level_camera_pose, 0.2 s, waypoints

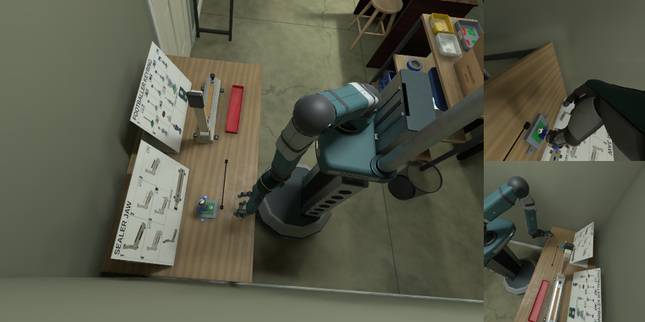R 64 1044 267, -63 77 14, -22 0 -98, 39, tips 15 9 124, 15 84 125, 6 44 74. Base. Camera 1987, 7 91 40, 100 -7 0
R516761317437577514478500402039t500500500i500500500m500500500 B500500500

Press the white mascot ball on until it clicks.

done
